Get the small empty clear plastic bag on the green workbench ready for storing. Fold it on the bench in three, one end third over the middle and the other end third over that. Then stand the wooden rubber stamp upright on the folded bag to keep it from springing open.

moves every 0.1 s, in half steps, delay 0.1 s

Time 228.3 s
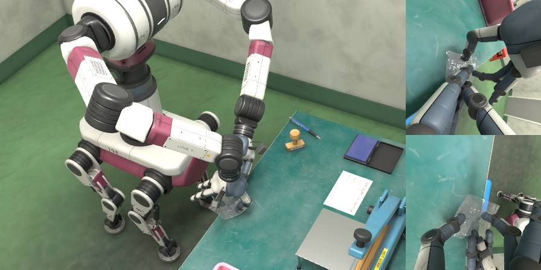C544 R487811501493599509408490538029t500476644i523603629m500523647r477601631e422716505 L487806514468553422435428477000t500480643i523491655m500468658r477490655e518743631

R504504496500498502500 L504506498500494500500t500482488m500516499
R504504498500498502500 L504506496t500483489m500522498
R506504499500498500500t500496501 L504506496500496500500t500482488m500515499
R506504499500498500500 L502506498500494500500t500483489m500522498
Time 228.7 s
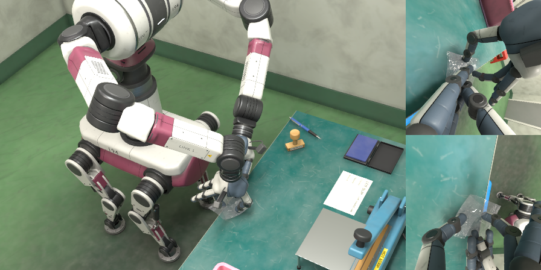C544 R487811500492599508408489537027t500478644i523603629m500523647r477601631e423716505 L488806513471553420436427476000t500480643i523491655m500468658r477490655e518740630

R506504497500498500500t500495502 L502506496502494500500t500482488m500516499
R506504497500498500500t500494502 L504506496502496500500t500483489m500522498
R506504497500498500500 L504506496500496500500t500482488m500515499
R506504497500498500500t500493502 L502506496500494500500t500483489m500522498
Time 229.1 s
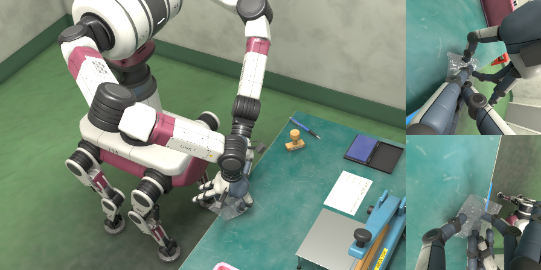C544 R488811500492599508407490536027t500478644i523603629m500523647r477601631e423716506 L488806513474553419436428473000t500480643i523491655m500468658r477490655e517735628

R506506499500498500500t500492502 L502506498t500482488m500516499
Rt500492502 Lt500483489m500522498
Rt500491502 Lt500482488m500516499
Lt500483489m500522498
